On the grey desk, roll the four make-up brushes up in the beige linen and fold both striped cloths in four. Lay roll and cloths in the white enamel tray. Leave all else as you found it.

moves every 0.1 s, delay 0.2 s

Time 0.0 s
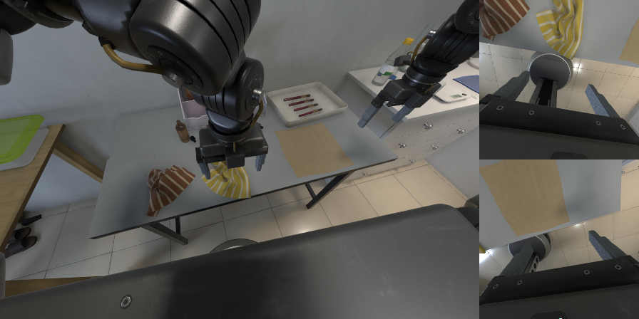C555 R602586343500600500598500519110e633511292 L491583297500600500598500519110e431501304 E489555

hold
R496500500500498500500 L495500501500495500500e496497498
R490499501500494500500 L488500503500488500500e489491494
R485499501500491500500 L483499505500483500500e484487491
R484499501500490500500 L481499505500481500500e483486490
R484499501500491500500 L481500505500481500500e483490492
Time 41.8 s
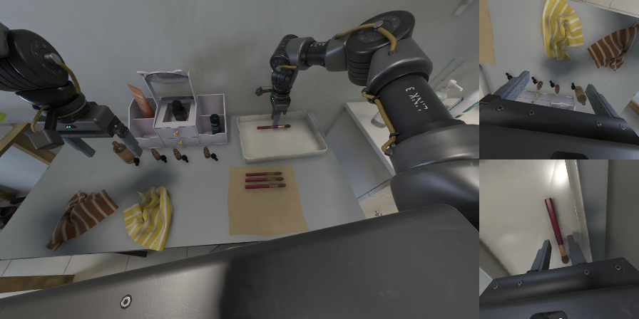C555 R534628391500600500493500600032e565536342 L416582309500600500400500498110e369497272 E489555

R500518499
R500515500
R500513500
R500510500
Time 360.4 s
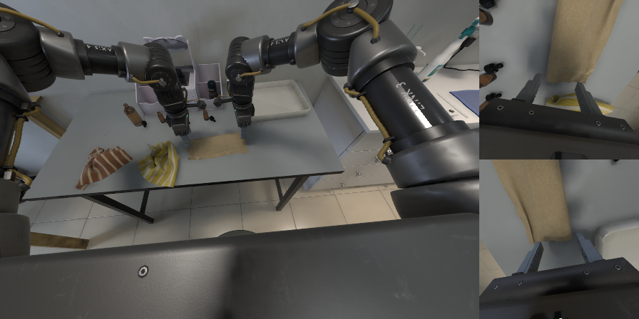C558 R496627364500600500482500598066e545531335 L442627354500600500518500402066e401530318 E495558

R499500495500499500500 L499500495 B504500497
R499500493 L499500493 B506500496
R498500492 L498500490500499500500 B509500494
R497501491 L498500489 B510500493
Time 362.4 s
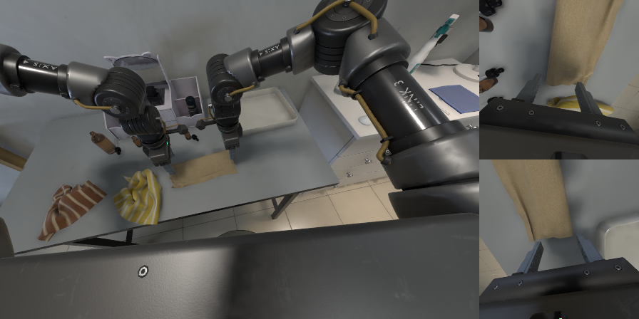C558 R485627338500600500472500596066e540530333 L432627322500600500528500404066e382528308 E495558

R494500488500498500500 L495500485500498500500 B510500492
R494499490500498500500e493498498 L495500487500498500500 B509500494
R494499492500498500500e492495497 L495499489 B508500495
R495500494e494497498 L495500491500499500500 B506500497
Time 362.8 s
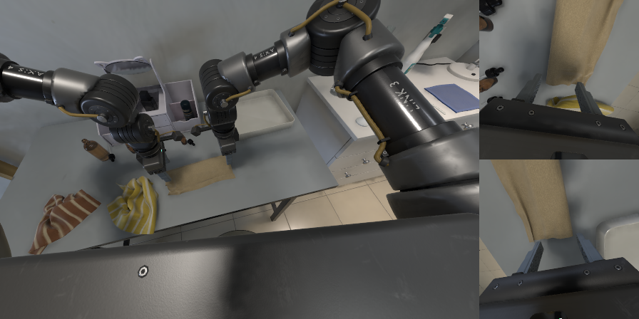C558 R482627333500600500469500595066e537530332 L430627315500600500530500405066e378528306 E495558

R496500495500499500500 L496500493500499500500 B504500498
R497500497500499500500 L498500495
L499500497500499500500
R498500499 L499500499
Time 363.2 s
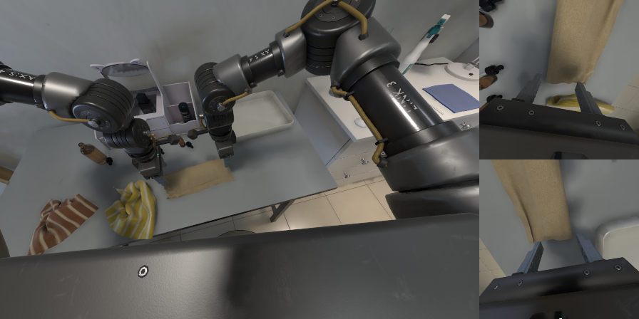C558 R480627330500600500468500595066e535529332 L428627312500600500532500405066e376528305 E495558

L498500499
R499500500
hold
hold
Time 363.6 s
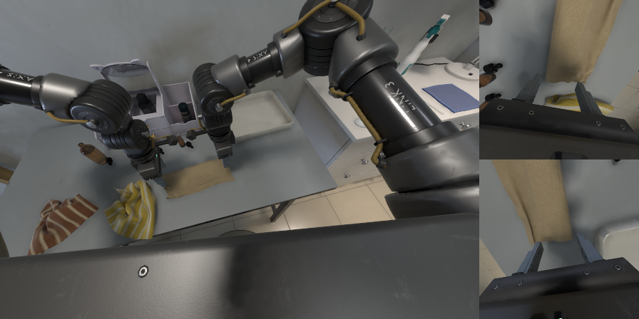C558 R479627330500600500467500594066e534530332 L428628311500600500533500406066e375528305 E495558

R500507500 L501506500
R500513501 L502513500
R500517501 L503516500
R500515501 L502514500
R501513500 L501512500
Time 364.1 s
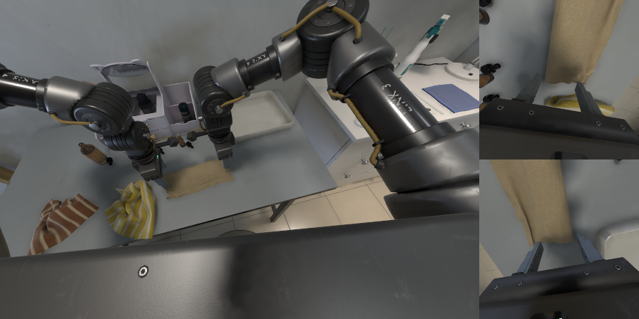C558 R479630331500600500467500594066e533532332 L428630312500600500533500406066e376530306 E495558

R500511500 L501511500
R500510500 L501510500
R500509500 L500509500
R500507500 L500507500
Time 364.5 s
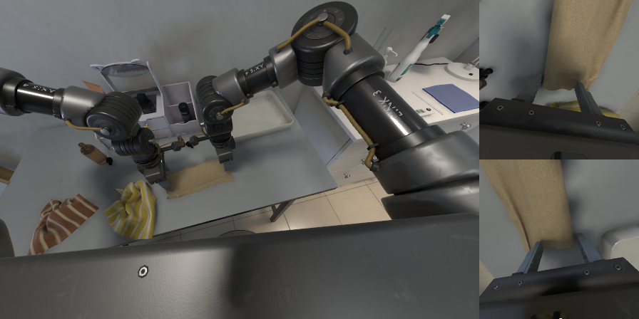C558 R479635331500600500467500594066e532536333 L428635312500600500533500406066e376535307 E495558

R500506499 L500506499
L500504499
hold
hold
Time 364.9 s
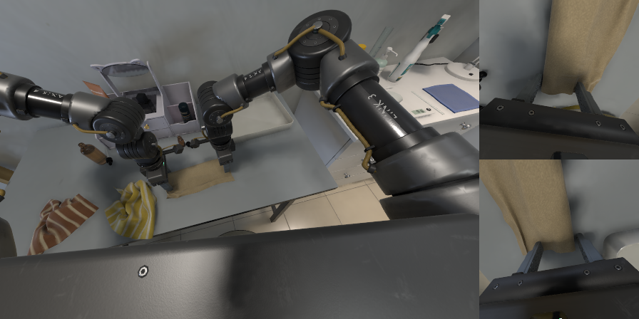C558 R479639331500600500467500594066e532538333 L429639311500600500533500405066e377538308 E495558

R500500500
hold
R500500500500500500495 L500500500500500500494
hold
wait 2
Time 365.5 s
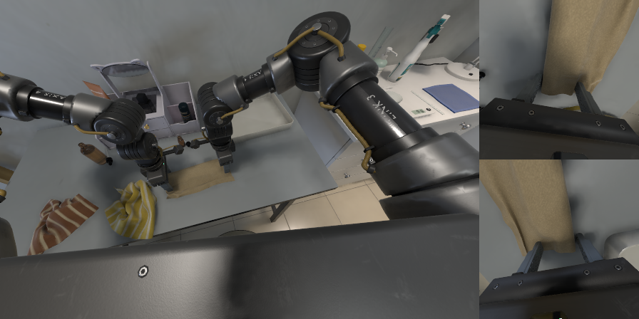C558 R479639331500600500467500594061e532539333 L429639311500600500533500405066e377538308 E495558

R500500500500500500494 L500500500500500500494
hold
hold
hold
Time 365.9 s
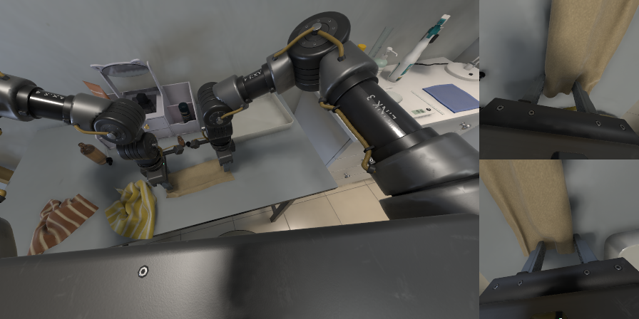C558 R479639331500600500467500594055e532539333 L428639311500600500533500405054e377538308 E495558

R500500500500500500494 L500499500500500500495
hold
hold
hold
R500500500500500500495 L500500500500500500494
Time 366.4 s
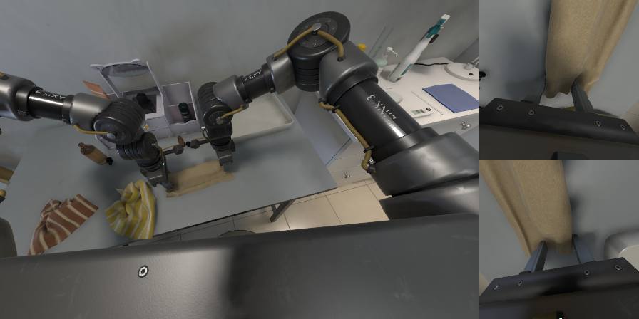C558 R479639331500600500467500594049e532539333 L428639311500600500533500405049e377538308 E495558

hold
hold
hold
R500500500500500500494 L500500500500500500495
hold
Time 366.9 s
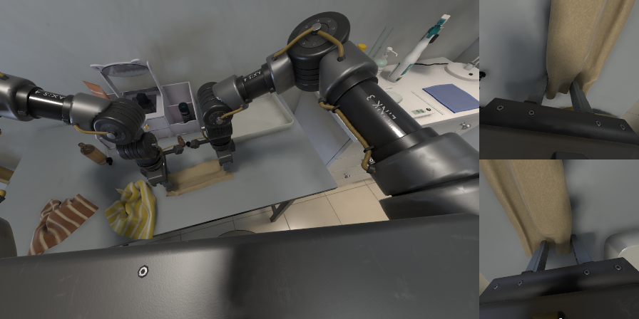C558 R479639331500600500467500594044e532539333 L428639311500600500533500405043e376538308 E495558

hold
hold
R501500500500500500495 L500500500500500500494
hold
hold
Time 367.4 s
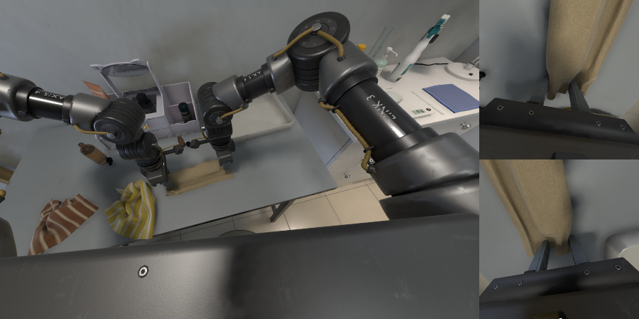C558 R479639331500600500467500594033e532539333 L428639312500600500533500406033e376538308 E495558

R500500500
R500500500500500500494 L500500500500500500495
hold
hold
hold
